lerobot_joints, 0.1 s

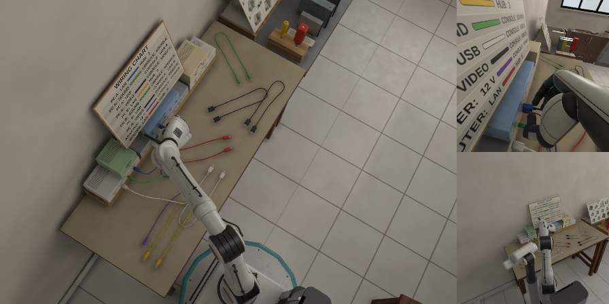R joints 25 16 94 -55 48 92, 661 -375 115, 44 -4 -90, -10 -100 0, 9, tips 24 45 154, 25 88 157, 9 62 104, -14 58 90, -31 56 81. Torso joints 375. Base. Camera 135 172 1973, 13 -31 -94, -85 -52 6
{"j1.pos": 25.5, "j2.pos": 15.7, "j3.pos": 94.4, "j4.pos": -55.1, "j5.pos": 47.8, "j6.pos": 92.2, "grip.pos": 6, "thumb_x.pos": 23.8, "thumb_y.pos": 45.1, "thumb_z.pos": 154.3, "index_x.pos": 24.8, "index_y.pos": 88.4, "index_z.pos": 157.2, "middle_x.pos": 9.0, "middle_y.pos": 61.5, "middle_z.pos": 103.7, "ring_x.pos": -13.8, "ring_y.pos": 58.3, "ring_z.pos": 89.8, "little_x.pos": -30.7, "little_y.pos": 55.8, "little_z.pos": 81.3, "t1.pos": 374.7, "forward.pos": 0.0, "left.pos": 0.0, "turn_left.pos": 0.0}

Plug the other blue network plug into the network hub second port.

{"j1.pos": 25.5, "j2.pos": 15.7, "j3.pos": 94.4, "j4.pos": -55.1, "j5.pos": 47.9, "j6.pos": 92.1, "grip.pos": 1, "thumb_x.pos": 24.7, "thumb_y.pos": 50.0, "thumb_z.pos": 154.3, "index_x.pos": 25.7, "index_y.pos": 82.6, "index_z.pos": 156.2, "middle_x.pos": 8.9, "middle_y.pos": 61.9, "middle_z.pos": 105.1, "ring_x.pos": -13.8, "ring_y.pos": 57.3, "ring_z.pos": 93.8, "little_x.pos": -29.7, "little_y.pos": 55.8, "little_z.pos": 84.2, "t1.pos": 374.7, "forward.pos": 0.0, "left.pos": 0.0, "turn_left.pos": 0.0}
